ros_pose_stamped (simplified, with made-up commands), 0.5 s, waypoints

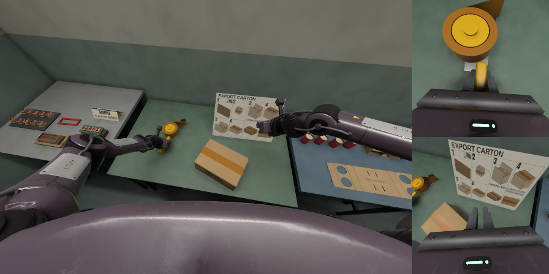R 530 -249 323, 60 16 -79, 25 -97 0, 11. L 609 275 20, 53 -20 -82, -36 -93 0, 22. Base. Camera 126 1 845, 54 1 -84, 2 -100 0
right_pose: {position: {x: 0.5301, y: -0.2495, z: 0.3226}, orientation: {x: -0.938, y: -0.120, z: -0.323, w: 0.041}}
right_gripper: {position: 0.0108}
left_pose: {position: {x: 0.6087, y: 0.2751, z: 0.0200}, orientation: {x: 0.939, y: -0.173, z: 0.292, w: 0.054}}
left_gripper: {position: 0.0219}
base: {forward: 0.0000, left: 0.0000, turn_left: 0.000}

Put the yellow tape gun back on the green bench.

right_pose: {position: {x: 0.5302, y: -0.2494, z: 0.3226}, orientation: {x: -0.938, y: -0.120, z: -0.323, w: 0.041}}
left_pose: {position: {x: 0.6079, y: 0.2757, z: 0.0228}, orientation: {x: 0.938, y: -0.172, z: 0.296, w: 0.055}}
left_gripper: {position: 0.0459}
base: {forward: 0.0000, left: 0.0001, turn_left: 0.000}
